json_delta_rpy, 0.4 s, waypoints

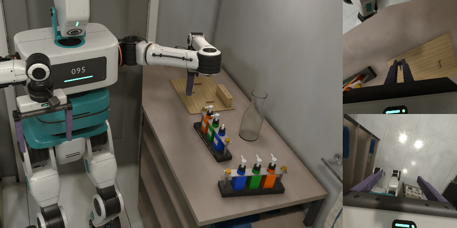R 332 -168 257, 0 0 -100, 0 -100 0, 128. L 26 554 83, 0 0 -100, -88 48 0, 16. Base. Camera 1310 -382 1088, -67 45 -58, 49 87 10

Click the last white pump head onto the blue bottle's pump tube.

{"right": {"position": {"x": 0.1, "y": -0.1, "z": 0.0}}, "left": {"position": {"x": 59.3, "y": -9.1, "z": 62.1}, "rotation": {"roll": -0.3, "pitch": 0.1, "yaw": -28.6}, "grip": 0.08}}
